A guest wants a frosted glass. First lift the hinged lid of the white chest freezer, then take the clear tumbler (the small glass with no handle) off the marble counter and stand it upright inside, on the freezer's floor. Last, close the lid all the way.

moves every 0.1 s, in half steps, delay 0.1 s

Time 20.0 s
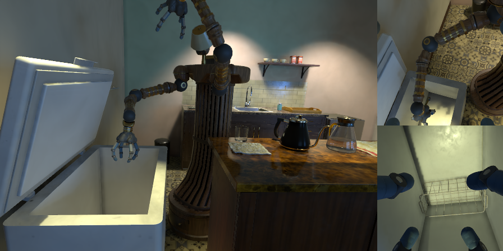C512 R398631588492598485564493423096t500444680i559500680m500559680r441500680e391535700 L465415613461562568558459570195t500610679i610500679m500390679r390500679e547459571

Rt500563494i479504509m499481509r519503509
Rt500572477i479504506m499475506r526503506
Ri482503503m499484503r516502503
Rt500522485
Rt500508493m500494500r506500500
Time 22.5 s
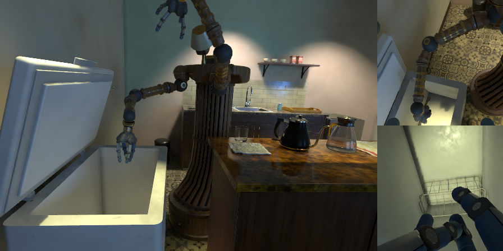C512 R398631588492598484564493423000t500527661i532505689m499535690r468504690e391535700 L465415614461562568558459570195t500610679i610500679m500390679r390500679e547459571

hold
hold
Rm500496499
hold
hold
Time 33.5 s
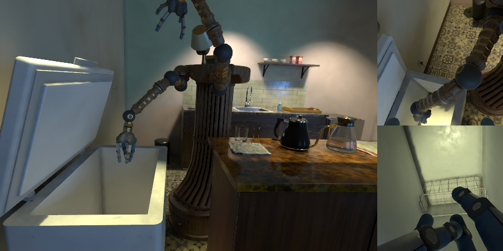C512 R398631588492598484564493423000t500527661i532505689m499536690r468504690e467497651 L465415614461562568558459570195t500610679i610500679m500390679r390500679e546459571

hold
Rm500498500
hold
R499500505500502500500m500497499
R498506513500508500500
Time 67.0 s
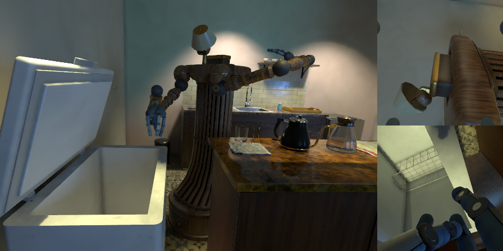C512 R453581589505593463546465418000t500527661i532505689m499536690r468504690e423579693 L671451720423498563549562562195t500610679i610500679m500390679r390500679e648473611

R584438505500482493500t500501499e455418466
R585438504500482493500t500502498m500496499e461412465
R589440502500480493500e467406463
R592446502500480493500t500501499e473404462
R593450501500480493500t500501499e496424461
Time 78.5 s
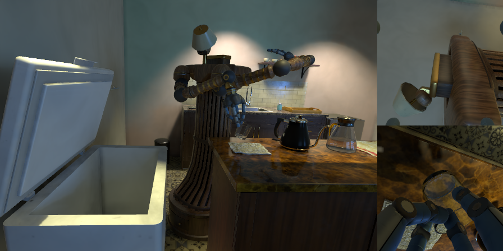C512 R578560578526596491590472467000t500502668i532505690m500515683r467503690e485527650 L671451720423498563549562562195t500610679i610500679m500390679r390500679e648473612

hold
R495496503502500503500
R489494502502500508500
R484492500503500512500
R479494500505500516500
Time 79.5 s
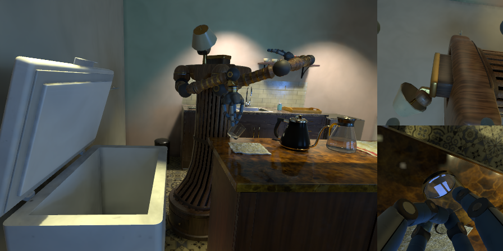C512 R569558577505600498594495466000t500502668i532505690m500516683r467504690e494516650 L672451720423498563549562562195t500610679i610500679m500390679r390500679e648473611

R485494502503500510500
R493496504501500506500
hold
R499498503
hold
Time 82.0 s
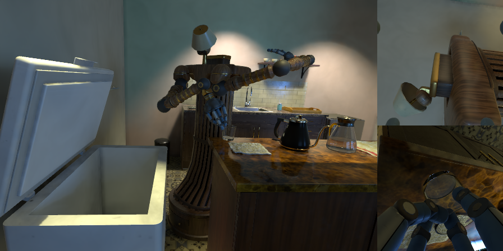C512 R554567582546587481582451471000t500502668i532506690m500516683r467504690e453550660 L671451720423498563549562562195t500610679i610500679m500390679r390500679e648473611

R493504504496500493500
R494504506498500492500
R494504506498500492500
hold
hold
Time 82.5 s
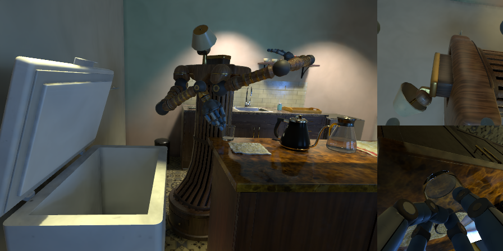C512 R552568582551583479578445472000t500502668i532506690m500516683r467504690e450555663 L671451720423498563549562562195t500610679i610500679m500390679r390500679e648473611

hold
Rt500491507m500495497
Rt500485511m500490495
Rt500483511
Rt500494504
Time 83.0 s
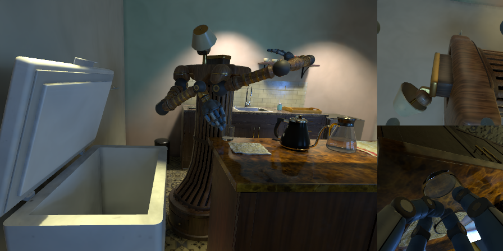C512 R553568582551584479579445472007t500488678i532505690m500515683r467503690e450555663 L671451720423498563549562562195t500610679i610500679m500390679r390500679e648473611

Rt500503499i499502500r501502500
Rt500506498
Rt500505498
hold
hold
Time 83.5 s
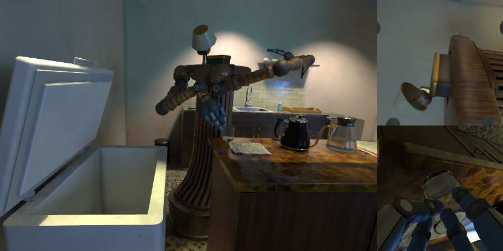C512 R553568582551584479579445472002t500493677i532505690m500515682r467503690e450555663 L671451720423498563549562562195t500610679i610500679m500390679r390500679e648473611

Rt500499501m500490494
Rt500499501
hold
Rt500502499
Rt500503498
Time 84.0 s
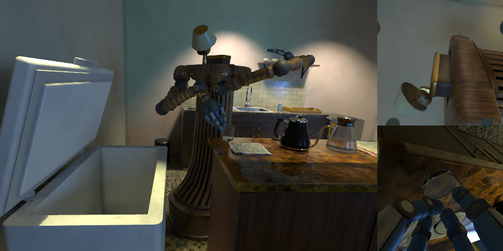C512 R553568582551584479579445472002t500493677i532505690m500515682r467503690e450555663 L671451720423498563549562562195t500610679i610500679m500390679r390500679e648473611

Rt500503498
hold
hold
hold
Rt500492505
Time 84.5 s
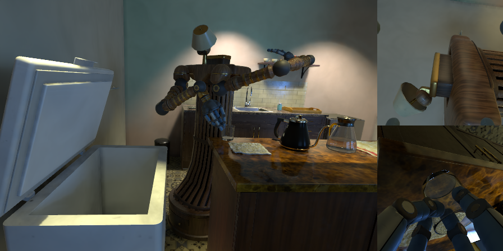C512 R553568582551584479579445472000t500495676i532505690m500515682r467503690e450555663 L671451720423498563549562562195t500610679i610500679m500390679r390500679e648473611

Rt500490506
Rt500494504
Rt500501499
Rt500504498
Rt500503498
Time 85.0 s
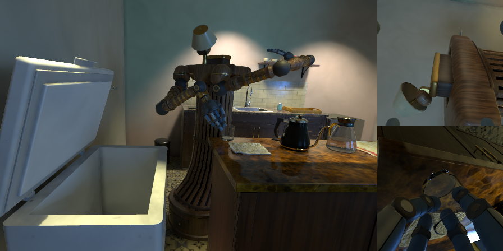C512 R553568582551584479579445472006t500489680i532505690m500515682r467503690e450555663 L671451720423498563549562562195t500610679i610500679m500390679r390500679e648473611

hold
hold
hold
hold
hold
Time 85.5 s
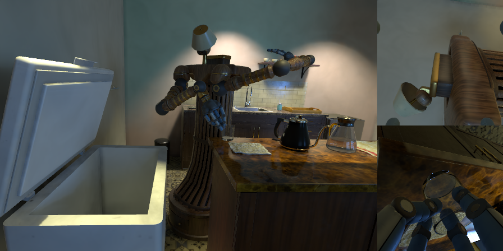C512 R553568582551584479579445472004t500491678i532505690m500515682r467503690e450555663 L671451720423498563549562562195t500610679i610500679m500390679r390500679e648473611

hold
hold
hold
Rt500502499m500488493
Rm500487492
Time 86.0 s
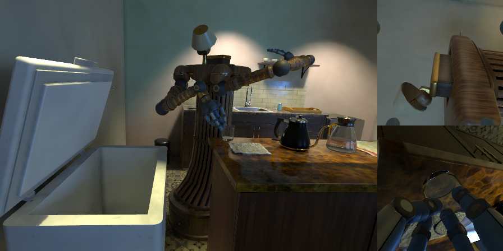C512 R553568582551584479579445472004t500491678i532505690m500515682r467503690e450555663 L671451720423498563549562562195t500610679i610500679m500390679r390500679e648473611

Rt500501499
Rm500487493
hold
hold
hold
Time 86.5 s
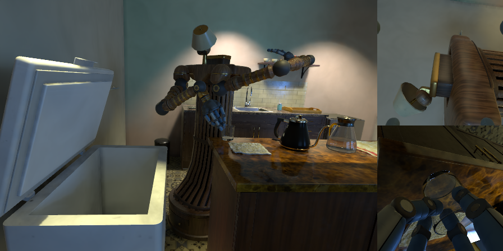C512 R553568582551584479579445472002t500492677i532505690m500514681r467503690e450555663 L671451720423498563549562562195t500610679i610500679m500390679r390500679e648473611

hold
hold
Rt500507496m500486492
hold
Rt500505496
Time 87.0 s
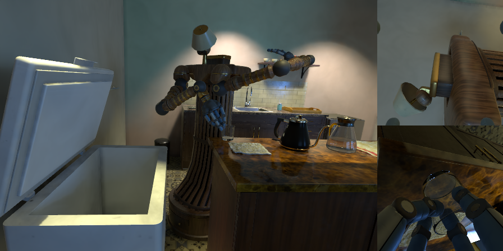C512 R553568582551584479579445472000t500496675i532505690m500514681r467503690e450555663 L671451720423498563549562562195t500610679i610500679m500390679r390500679e648473611

Rt500506494
hold
Rt500507494
hold
hold
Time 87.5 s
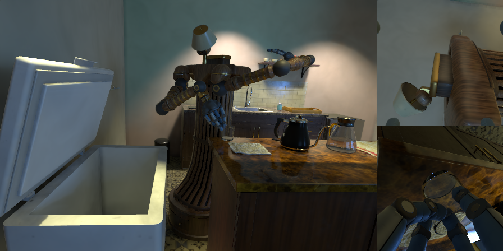C512 R553568582551584479579445472000t500499672i532505690m500515681r467503690e450555663 L671451720423498563549562562195t500610679i610500679m500390679r390500679e648473611

hold
R504494502499500503500t500503496
R507488500502500508500t500502497
R512484500504500511500t500501498
R513480499505500516500t500503497
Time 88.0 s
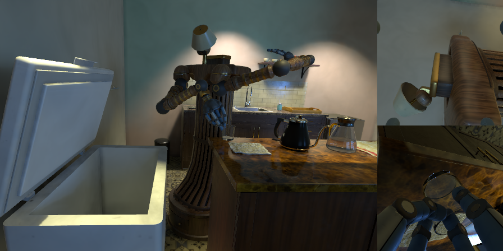C512 R554567582546587481581450471000t500498670i532505690m500515681r467503690e453551660 L671451720423498563549562562195t500610679i610500679m500390679r390500679e648473611

R515478498506500518500t500504496
R517478497506500518500
R517482497506500518500
R517484497505500516500
R518484499505500516500t500505497
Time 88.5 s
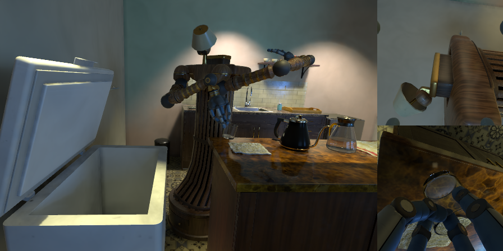C512 R558562580532594486588466468000t500499669i532505690m500515681r467503690e463537654 L671451720423498563549562562195t500610679i610500679m500390679r390500679e648473611

R518486499506500518500t500510493
R517486497506500518500t500513489
R517486497506500518500t500514488i499501500r501501500
R517488497506500518500t500513489
R519490496505500516500t500509492i499500500r500499500
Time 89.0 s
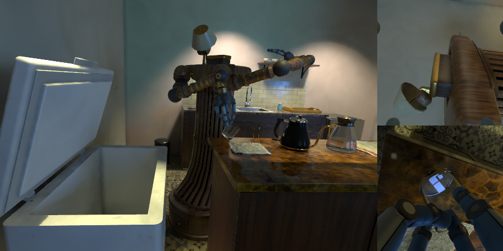C512 R562560579515599493593483467000t500511660i533505690m500516682r467503690e478525650 L671451720423498563549562562195t500610679i610500679m500390679r390500679e648473611

R515490498503500512500
R510494501502500511500t500490511
Rt500491510
R501498502t500494506
hold
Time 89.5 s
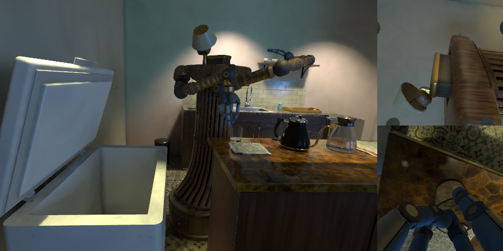C512 R564559578508600495594491467000t500507665i532506690m500516682r469503690e485520649 L672451720423498563549562562195t500610679i610500679m500390679r390500679e648473612

Rt500496502
Rt500497502
hold
Rt500508501i502500500m500511507r496500501
Rt500524495m499513507
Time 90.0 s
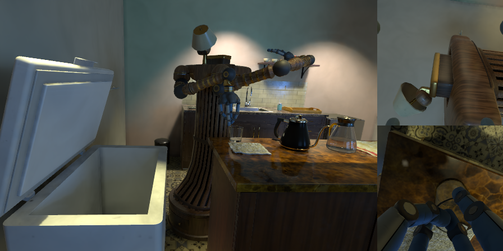C512 R564558578508600495594491467000t500507666i532506690m500517683r469503690e485520649 L672451720423498563549562562195t500610679i610500679m500390679r390500679e648473612

Ri500499500r496500501
Rm500505502r497500500
Rt500506495m500502501
Rm500501500
Rr498500500
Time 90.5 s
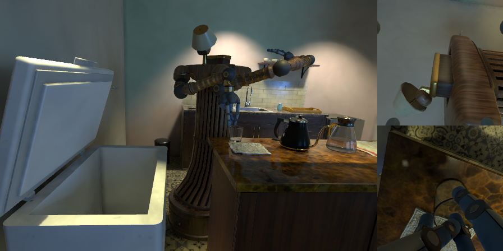C512 R564558578508600495594491467000t500525663i532505690m499533690r470503690e485520649 L671451720423498563549562562195t500610679i610500679m500390679r390500679e648473612

Rt500505496r496500501
Rr495500501
Rt500491506m500498500r502500499
Rt500490507
Rt500489507
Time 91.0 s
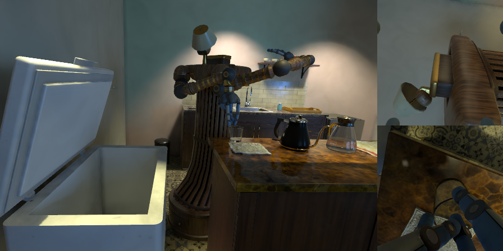C512 R564558578508600495594491467000t500519667i532505690m499533690r473503689e485520649 L671451720423498563549562562195t500610679i610500679m500390679r390500679e648473612

Rt500488507
Rt500487507
Rt500486507
Rt500486506
Rt500486506
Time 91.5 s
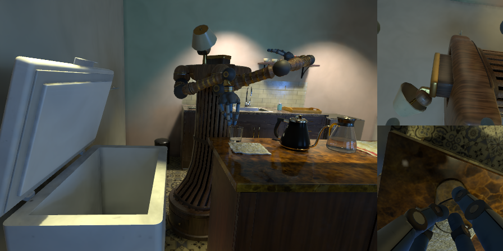C512 R564558578508600495594491467013t500499678i532505690m499532690r474503688e485520649 L671451720423498563549562562195t500610679i610500679m500390679r390500679e648473612

Rt500486505
Rt500492502
hold
Rt500502498
Rt500504497
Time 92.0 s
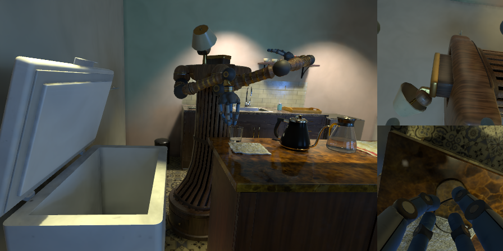C512 R564558578508600495594491467025t500487681i532505690m499532690r474503688e485520649 L671451720423498563549562562195t500610679i610500679m500390679r390500679e648473612

Rt500505496e505494501
R498500504499500494500t500504497
R495502503497500488500t500502499
R492504502493500481500
R491502501491500473500
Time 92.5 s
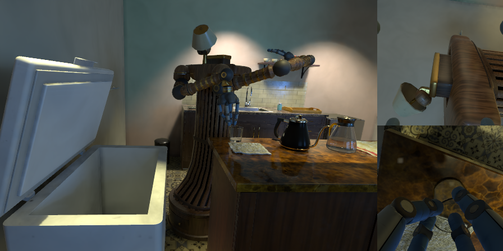C512 R564559578516598492593482467020t500493678i532505690m499532690r474503688e479524650 L672451720423498563549562562195t500610679i610500679m500390679r390500679e648473611

R491504501492500470500t500502498
R491504501491500468500t500503497e445552513
R494504501491500468500
R494504501492500470500t500502498
R495504503494500478500
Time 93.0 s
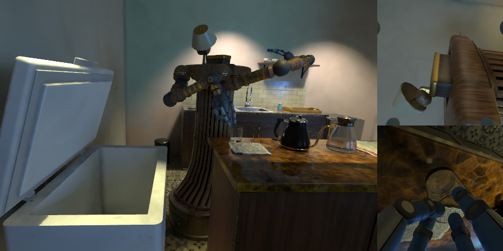C512 R563560577543589484583454470016t500496675i532505690m499532690r474503688e463540654 L671451720423498563549562562195t500610679i610500679m500390679r390500679e648473611

R497500502495500484500
hold
Rt500499501
hold
R499500503499500498500
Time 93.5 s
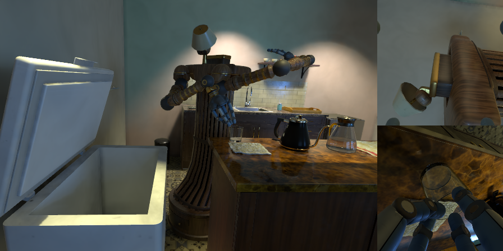C512 R563560577549585482580448471016t500496675i532505690m499532690r474503688e460544656 L671451720423498563549562562195t500610679i610500679m500390679r390500679e648473611

hold
hold
R499500503501500506500
R499504503504500511500
R502508503505500513500
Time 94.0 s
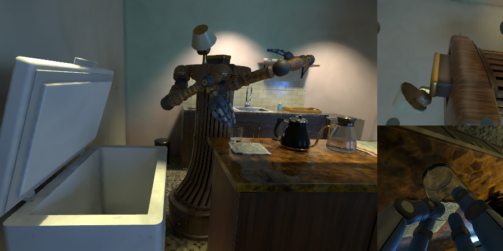C512 R563561577547587483582450470017t500496675i532505690m499532690r474503688e462543655 L671451720423498563549562562195t500610679i610500679m500390679r390500679e648473611

R499512503505500513500
R499516503
R499520503499500503500
R498522504
R498518504
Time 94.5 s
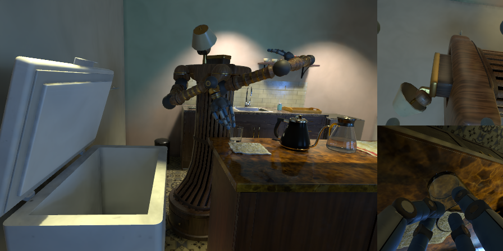C512 R562566577541590485585456469017t500496675i532505690m499532690r474503688e464542655 L671451720423498563549562562195t500610679i610500679m500390679r390500679e648473611

R500510504
hold
hold
hold
Rm501508501
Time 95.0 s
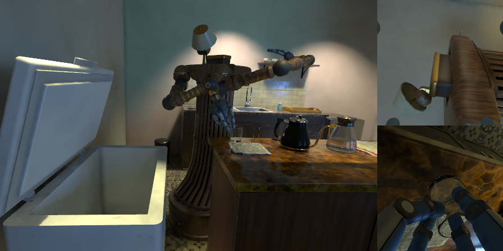C512 R563568577541590485584456469017t500496675i532505690m499532690r474503688e463543655 L671451720423498563549562562195t500610679i610500679m500390679r390500679e648473611

Rm501487496
Rm501484495
Rm500483494
Rm500490496
Rm500492496
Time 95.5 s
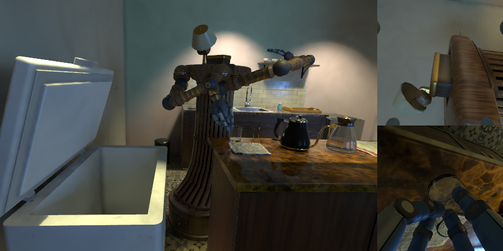C512 R562568577541590485584456469002t500496675i532504690m500518685r474503688e463543655 L671451720423498563549562562195t500610679i610500679m500390679r390500679e648473611

Rm500490495
Ri500501500m500489495
Rm500491496r500502500
Ri499502499
hold
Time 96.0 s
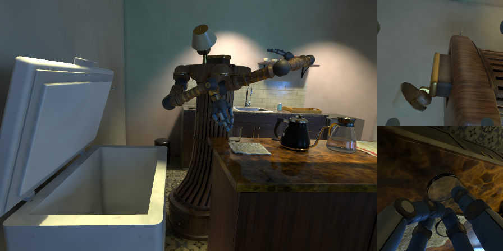C512 R562568577541590485584456469000t500496675i532504690m500515683r474501688e463543655 L671451720423498563549562562195t500610679i610500679m500390679r390500679e648473611

Rr501503500
R501498502
R503494501502500503500
R507488500503500510500
R513482499504500514500
